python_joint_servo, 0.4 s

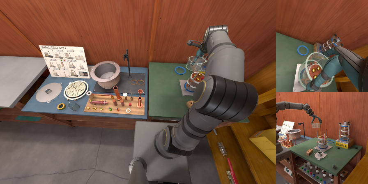R joints 6 7 -13 90 -12 48 24, 510 -172 293, 0 1 -100, 79 -61 0, 81, tips 13 -17 99, 18 89 104, 4 88 105. Torso joints 508. Base. Camera 9 163 667, 54 3 -84, 6 -100 0
arm.servo_j([0.113, 0.119, -0.228, 1.577, -0.214, 0.839, 0.417])
arm.gripper.move(0.081)
arm.move_thumb(0.013, -0.017, 0.099)
arm.move_index(0.018, 0.089, 0.104)
arm.move_middle(0.004, 0.088, 0.105)
torso.move(0.508)
base.move(0.000, 0.000, 0.000)

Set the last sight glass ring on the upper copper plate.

arm.servo_j([0.310, 0.247, -0.255, 1.455, 0.047, 0.796, 0.027])
arm.gripper.move(0.078)
arm.move_thumb(0.012, -0.012, 0.101)
arm.move_index(0.017, 0.083, 0.106)
arm.move_middle(0.004, 0.080, 0.106)
